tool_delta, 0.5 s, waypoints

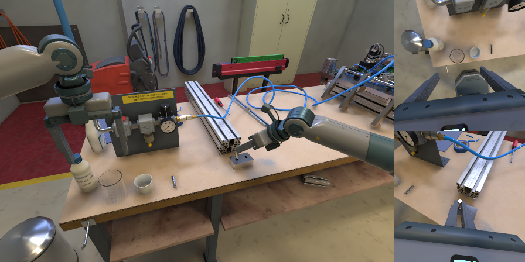R 172 494 589, -46 76 45, 79 13 60, 11. L -268 356 404, 0 100 0, 96 0 27, 128. Camera 586, 0 57 82, 100 0 0

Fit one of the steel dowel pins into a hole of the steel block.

R492502511499499500489 L500500500500500500500
